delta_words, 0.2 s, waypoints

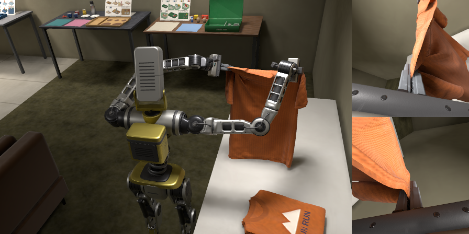R 554 757 1407, 54 50 68, 16 -85 50, 3. L 230 759 1515, 91 35 21, -18 81 -56, 3. Base. Camera 2133, -5 57 82, 100 9 0

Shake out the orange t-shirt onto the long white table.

R right 8 down 27 away 25 tipnear 3 close 3 L right 8 down 28 away 25 tipnear 2 tipleft 1 close 3 B500500500
